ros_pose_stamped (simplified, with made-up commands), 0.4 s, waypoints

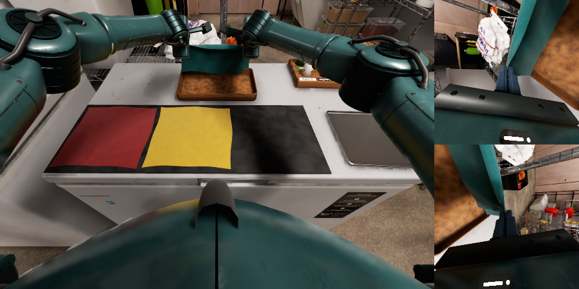R 793 -108 990, 82 -2 -57, 57 1 82, 2. L 795 111 990, 82 0 -57, -57 -1 -82, 2. Base. Head 0 52. Camera 104 0 1297, 61 0 -79, 0 -100 0
right_pose: {position: {x: 0.7930, y: -0.1076, z: 0.9897}, orientation: {x: 0.627, y: 0.625, z: 0.322, w: 0.334}}
right_gripper: {position: 0.0023}
left_pose: {position: {x: 0.7948, y: 0.1111, z: 0.9905}, orientation: {x: -0.628, y: 0.624, z: -0.330, w: 0.327}}
left_gripper: {position: 0.0019}
base: {forward: 0.0000, left: 0.0000, turn_left: 0.000}
head: {pan: -0.002, tilt: 0.909}

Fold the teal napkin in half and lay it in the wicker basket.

right_pose: {position: {x: 0.7931, y: -0.1089, z: 0.9897}, orientation: {x: 0.630, y: 0.626, z: 0.318, w: 0.332}}
right_gripper: {position: 0.0053}
left_pose: {position: {x: 0.7940, y: 0.1107, z: 0.9897}, orientation: {x: -0.628, y: 0.627, z: -0.327, w: 0.324}}
left_gripper: {position: 0.0000}
base: {forward: 0.0000, left: 0.0004, turn_left: 0.000}
head: {pan: -0.001, tilt: 0.909}
